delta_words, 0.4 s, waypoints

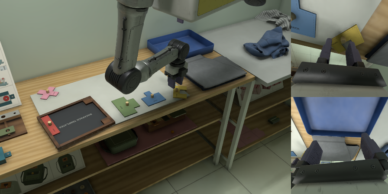R 227 615 1527, 0 100 0, 71 0 70, 94. L 143 762 1119, 0 100 0, 77 0 64, 36. Base. Camera 826, 0 60 80, 100 -1 0

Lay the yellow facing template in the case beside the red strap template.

R left 1 tipaway 0 L right 10 down 11 away 5 tipaway 0 B500500500
